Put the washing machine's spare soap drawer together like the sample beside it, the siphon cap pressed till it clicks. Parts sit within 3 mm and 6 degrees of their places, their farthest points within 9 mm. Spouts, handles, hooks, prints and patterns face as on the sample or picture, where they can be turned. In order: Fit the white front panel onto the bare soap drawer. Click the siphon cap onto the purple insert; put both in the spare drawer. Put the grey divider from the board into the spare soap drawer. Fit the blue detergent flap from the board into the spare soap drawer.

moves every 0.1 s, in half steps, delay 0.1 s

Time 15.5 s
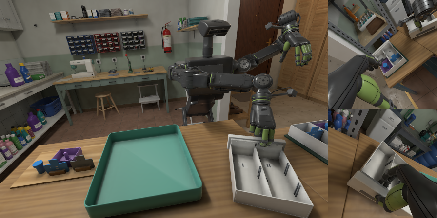C524 R587597371497600500471499404022t516530623i524567625m506567624r489543556l478541551e527546433 L654537447501600500498500600096t515512623i521394624m504394625r487393622l472396602e696523524

R497518501
R497520501
R497520501
R497520501
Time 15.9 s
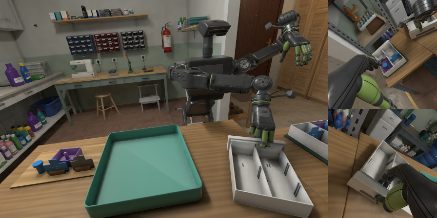C524 R587598371497600499471499404022t516530623i524567625m506567624r489543556l478541551e527547433 L654537447501600500498500600096t515512623i521394624m504394625r487393622l472396602e696523524

R497520501e503522499
R497520501e503526499
R496520500e503522499
R497522501e502516501
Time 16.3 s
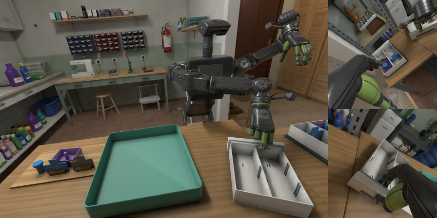C524 R587600371497600499471498404022t515530623i524567625m506567624r489543556l478541551e527550433 L654537447501600500498500600096t515512623i521394624m504394625r487393622l472396602e696523524

R497520501
R497524501
R497528501
R497532501m500487495
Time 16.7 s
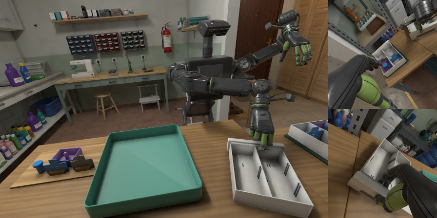C524 R587602371497600499471498404022t515530623i524567625m506566624r489543556l478541551e527551433 L654537448501600500498500600096t515512623i521394624m504394625r487393622l472396602e696523524

R497536501
R497540501
R496502498502500501500
hold
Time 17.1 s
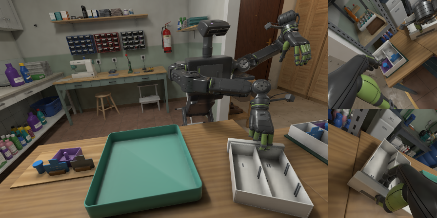C524 R587602371497600498471497404022t515530623i524567625m506567623r489543556l478541551e527551433 L654537448501600499498501600096t515512623i521394624m504394625r487393622l472396602e696523524

R499504497502500501500
hold
hold
hold
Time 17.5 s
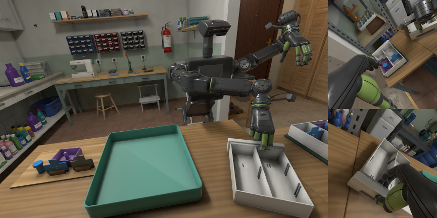C524 R587601370497600499470498405022t515530623i524567625m506567624r489543556l478541551e527551433 L654537447501600500498500600096t515512623i521394624m504394625r487393622l472396602e696523524

R497502503502500501500t501516495i499492498m500493498
Rt500501500i500499500m500499500
R497500503t500498500i500502500m500502500
R497498503t500496500i500504500m500504500
Rt500489500i500509500m500509500r500499502l500500502
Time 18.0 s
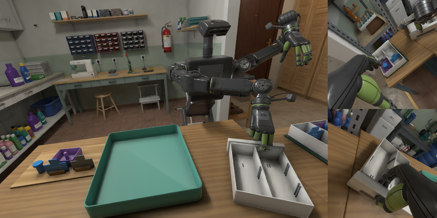C524 R586601371496600500470499405025t516528624i524568625m506568624r489543556l478541551e527550433 L654537447500600500498500600096t515512623i521394624m504394625r487393622l472396602e696523524

R499494502t499489500i500509500m500510500r500498506l501497503
R499478502t500493501i500504500m500504501r500499504l501498505
R491462501r501497504l500499503
R457460495501502498500r500499505l500500502
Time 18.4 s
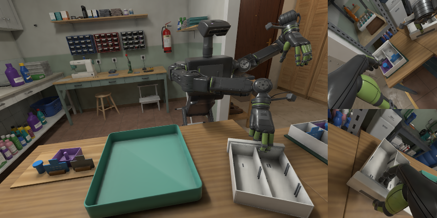C524 R586600371496600500470499405045t515518624i524577625m506578624r490541560l478539554e527550433 L654537447501600500498500600096t515512623i521394624m504394625r487393622l472396602e696523524

R420464489501506498500l501500502
R398474486501508498500r500501503l501500502
R391482485501508498500
R392486484500508500500r500500501l500500502
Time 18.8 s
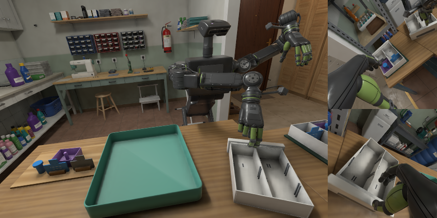C524 R572593368497600500467499406044t515517624i524576625m506576625r490540565l479539557e514546432 L654537447500600500498500600096t515512623i521394624m504394625r487393622l472396602e696523524

R392490484500508500500r500500501
R391492485500508500500
R391492485500508500500e429506516
R391494485500508500500
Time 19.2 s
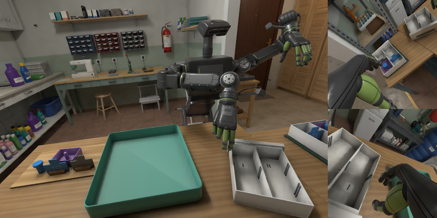C524 R548591364498600501461500408044t515517624i524576625m506576625r490540566l478539559e496544434 L654537447500600500498500600096t515512623i521394624m504394625r487393622l472396602e696524524

R391496485501510498500
R392496484501510498500
R392496484500508500500
R391496485500508500500
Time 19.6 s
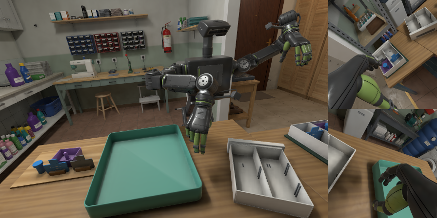C524 R524590361499600501455500411044t515517624i524576625m506576625r490540566l478539559e482546438 L654537447500600500498500600096t515512623i521394624m504394625r487393622l472396602e696524524

R389498485498508499500
R389498485498508499500
R391500485500508500500
R392500484500508500500
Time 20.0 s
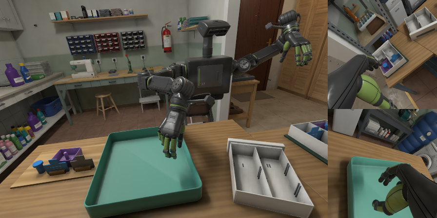C524 R500590357499600501450500414044t515517624i524576625m506576625r490540566l478539559e472546444 L654537447500600500498500600096t515512623i521394624m504394625r487393622l472396602e696524524

R394500484500508500500
R396502485498508499500
R401502487498508499500
R424504490500506500500
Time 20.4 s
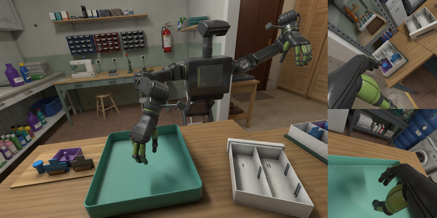C524 R476590353500600501444501417044t515517624i524576625m506576625r490540566l478539559e467547447 L654537447501600500498500600096t515512623i521394624m504394625r487393622l472396602e696524524

R450506495500504500500
R477502497
R493498501
hold
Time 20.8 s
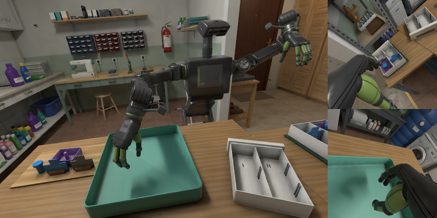C524 R464592351500600501442501419044t515517624i524576625m506576625r490540566l478539559e467548447 L653537447501600500498500600096t515512623i521394624m504394625r487393622l472396602e696524524

hold
hold
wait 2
R502500501
hold
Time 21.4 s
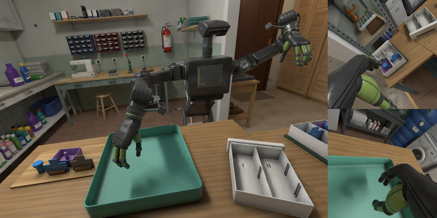C524 R464592351500600501442501419044t515517624i524576625m506576625r490540566l478539559e466548447 L653537447501600500498500600096t515512623i521394624m504394625r487393622l472396602e696524524

hold
hold
B501497499
B502490496
B504478492
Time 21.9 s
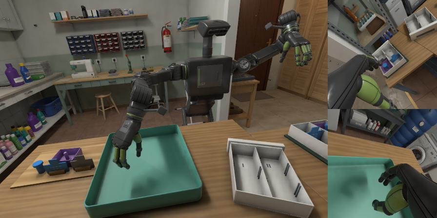C524 R464592351500600501442501419044t515517624i524576625m506576625r490540566l478539559e466548447 L653537447500600500498500600096t515512623i521394624m504394625r487393622l472396602e696524524

B506467487
B508457484
B510449481
B511444479
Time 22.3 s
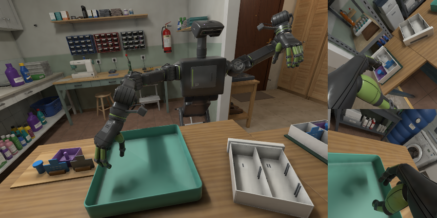C524 R444592353500600501439501421044t515517624i524576625m506576625r490540566l478539559e450548448 L637537441500600500502500600096t515512623i521394624m504394625r487393622l472396602e682523517

B511441477
B511440476
B511440477
B510443479
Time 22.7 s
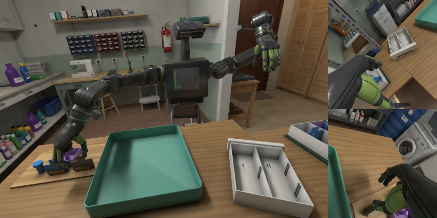C524 R407592356500600501433501425044t515517624i524576625m506576625r490540566l478539559e419548451 L605537431500600500509500600096t515512623i521394624m504394625r487393622l472396602e656524504

B509449480
B508456483
B506465487
B505476491
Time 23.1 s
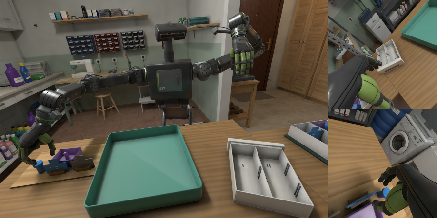C524 R373592363501600501429501430044t515517624i524576625m506576625r490540566l478539559e392548457 L575537425501600500515500599096t515512623i521394624m504394625r487393622l472396602e631524494

B503487494
hold
hold
hold
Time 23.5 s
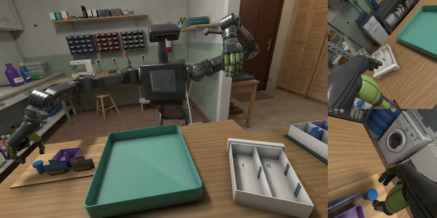C524 R363592365500600501428501431044t515517624i524576625m506576625r490540566l478539559e384548458 L567537423501600500517500599096t515512623i521394624m504394625r487393622l472396602e624525491

hold
hold
hold
hold
